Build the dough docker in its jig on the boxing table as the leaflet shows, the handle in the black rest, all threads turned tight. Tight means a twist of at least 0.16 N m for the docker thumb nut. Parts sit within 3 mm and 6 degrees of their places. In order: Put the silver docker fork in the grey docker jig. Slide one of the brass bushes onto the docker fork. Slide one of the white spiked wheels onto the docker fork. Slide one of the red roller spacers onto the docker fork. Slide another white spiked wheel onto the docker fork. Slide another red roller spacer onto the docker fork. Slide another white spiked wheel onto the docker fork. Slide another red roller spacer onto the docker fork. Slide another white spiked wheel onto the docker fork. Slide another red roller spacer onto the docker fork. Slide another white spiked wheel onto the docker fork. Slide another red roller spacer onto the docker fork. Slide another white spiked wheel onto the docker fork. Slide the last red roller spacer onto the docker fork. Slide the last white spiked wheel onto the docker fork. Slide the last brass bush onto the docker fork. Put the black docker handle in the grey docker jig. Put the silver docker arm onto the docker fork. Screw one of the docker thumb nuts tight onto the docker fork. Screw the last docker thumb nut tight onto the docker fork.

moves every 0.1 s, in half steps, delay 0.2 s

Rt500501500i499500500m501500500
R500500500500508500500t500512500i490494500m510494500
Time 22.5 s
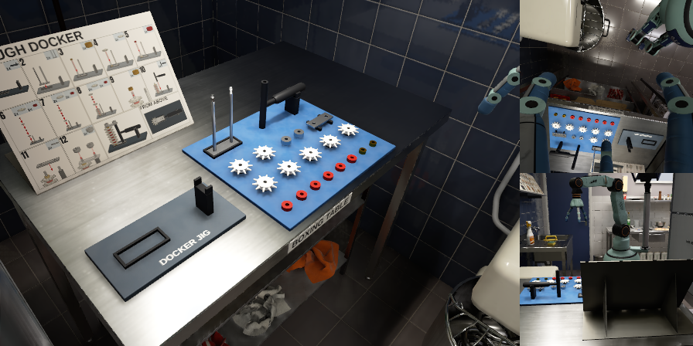C541 R597566357499600500411499454142t500418647i571541647m429541647e580501272

R500500500500522500500
R500500500500540500500t500510499i491495499m509495499
R500500500500560500500t500507499i491495499m509495499
R500500500500574500500t500506500i490495500m510495500
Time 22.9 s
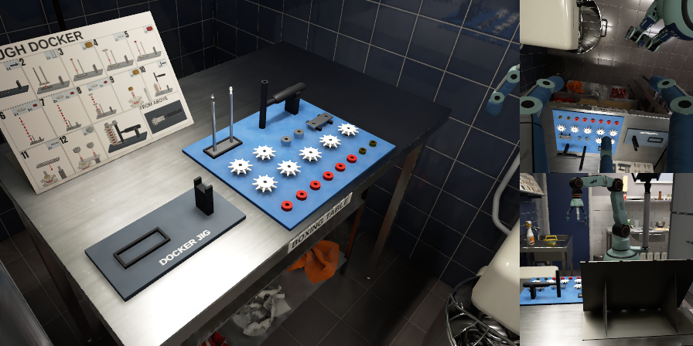C541 R597566357499600500407499464125t500429647i561535647m439535647e580501272

R500500500500584500500t500505500i490494500m510494500
R500500500500584500500t500506500i489494500m511494500
R500500500500580500500t500507500i490494500m510494500
R500500500500566500500t500508500i490494500m510494500
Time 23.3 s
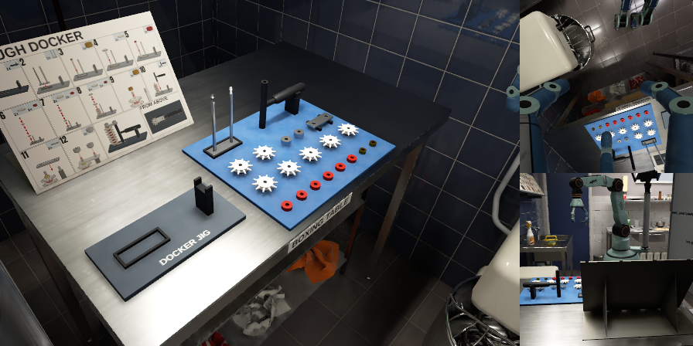C541 R597566357500600500402500520102t500437647i550529647m450529647e580501271

R500500500500546500500t500509500i490494500m510494500
R500500500500526500500t500509500i490494500m510494500
Rt500509500i490494500m510494500
Rt500512500i490494500m510494500
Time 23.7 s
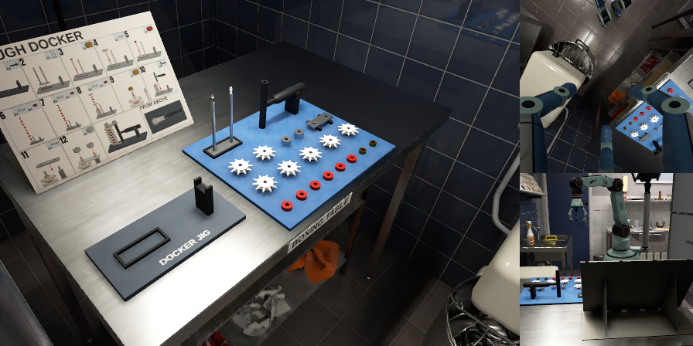C541 R597566357500600500420500560076t500448646i537522647m463522647e580501271

Rt500512500i489494500m511494500
Rt500512500i489494500m511494500
Rt500512500i489494500m511494500
Rt500512500i495497500m505497500
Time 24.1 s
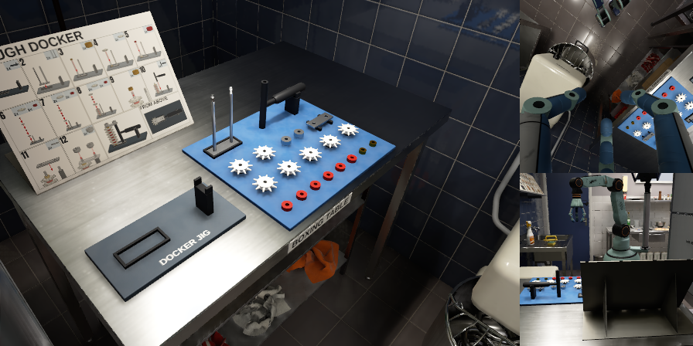C541 R597566357500600500421500561048t500462647i525515647m475515647e580501271

Rt500512500i495497500m505497500 B501499501
Rt500509500i499499500m501499500 B507496506
Rt500506497i489493495m511493495 B517491513
Rt500502500i498499500m502499500 B527486520
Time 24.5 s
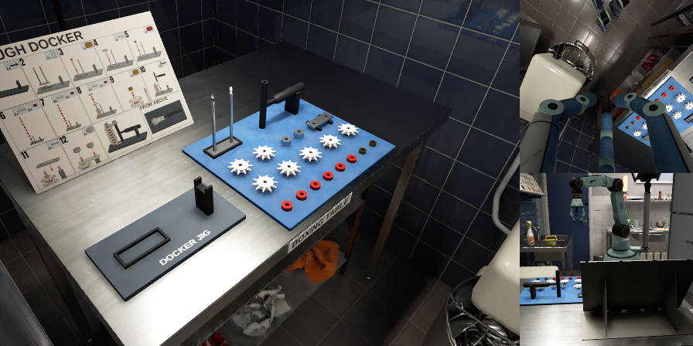C541 R597566357500600500421500561025t500477647i517510647m483510647e580501272

Rt500506498i492495496m508495496 B536482527
Rt500515493i484491489m516491489 B544478533
Rt500499501i501501501m499501501 B551475538
Rt500502500i497498499m503498499 B555473541
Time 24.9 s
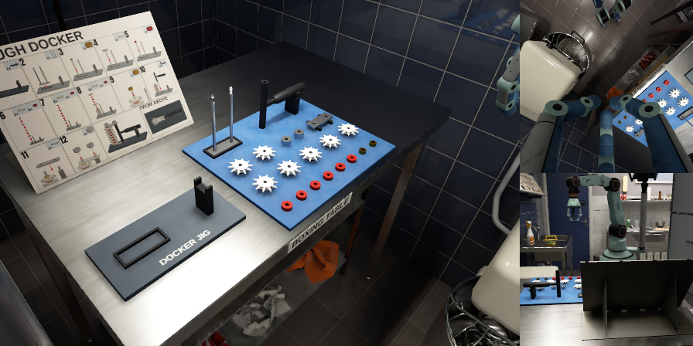C541 R589566373500600500417500555009t500484645i509505644m491505644e579501283

Rt500494504i508506505m492506505 B557472543
B559471545
B559471545
B558472543
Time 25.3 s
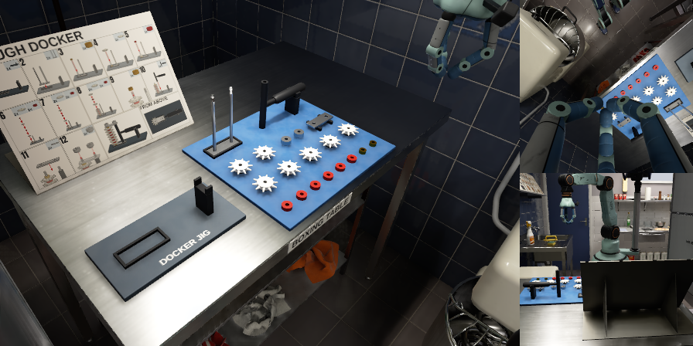C541 R573566400500600500410500544009t500485645i510505645m490505645e574501309

B553474540
B547477536
B540480531
B532484525
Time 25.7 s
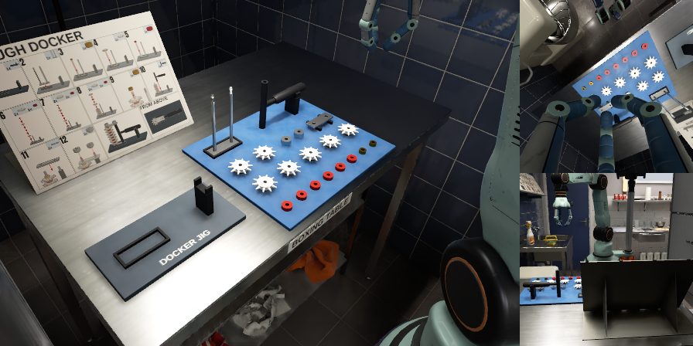C541 R552566426500600500405500532017t500483647i514508647m486508647e565501336

B523488518
B514493511
hold
hold
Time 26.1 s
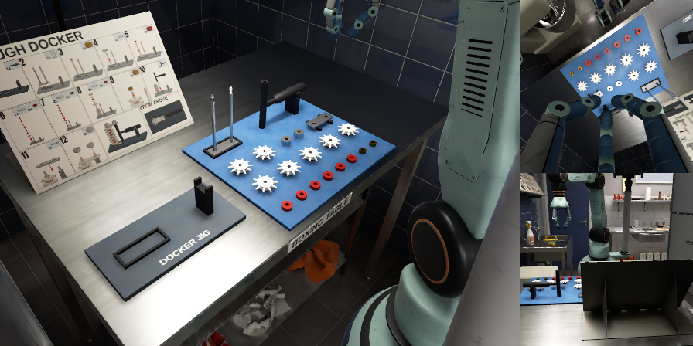C541 R540566438500600500403500526017t500483647i514508647m486508647e558501351

hold
hold
hold
hold
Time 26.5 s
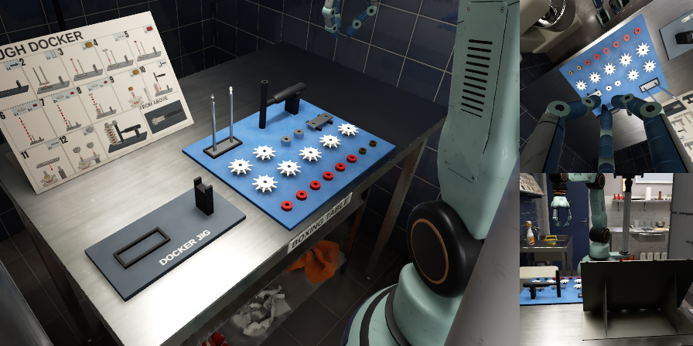C541 R539566437500600500403500525017t500483647i514508647m486508647e557501352

hold
R486506500
R467516503
R440532504
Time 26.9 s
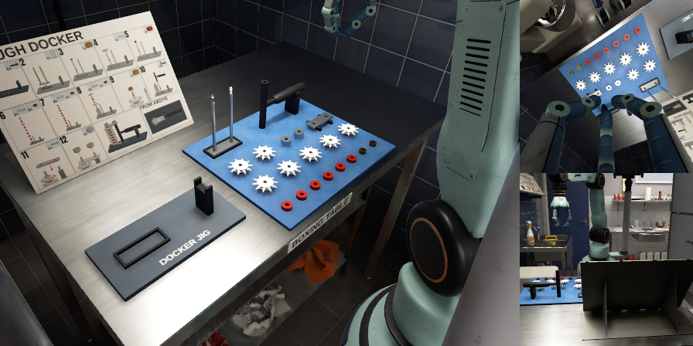C541 R539566438500600500403500526017t500483647i514508647m486508647e557501352

R415544507
R398552508
R392556509
R390558508
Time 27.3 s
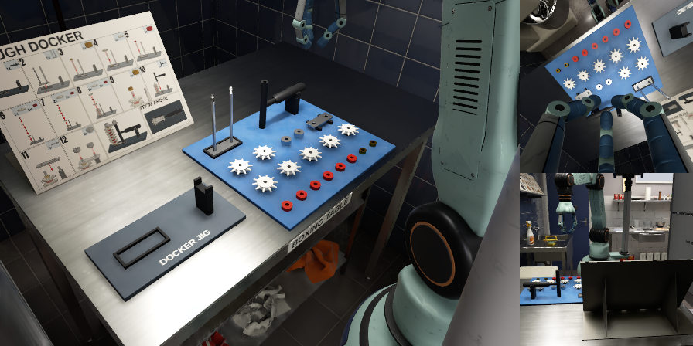C541 R524574439500600500403500525017t500483647i514508647m486508647e554503356

R392556509
R395552509
R400550507
R410546507
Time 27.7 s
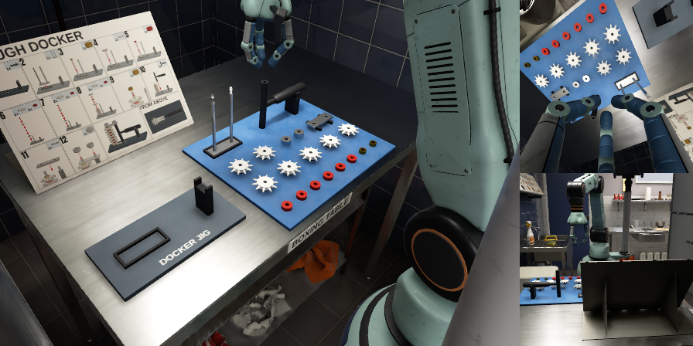C541 R501586440501600500403501525017t500483647i514508647m486508647e545508365

R420540506
R439528506
R457520504
R480510501
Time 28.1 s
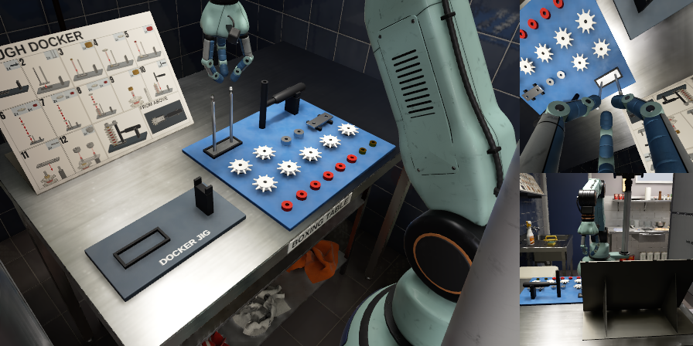C541 R482595441501600500403501525017t500483647i514508647m486508647e534516372

hold
hold
hold
R500500500
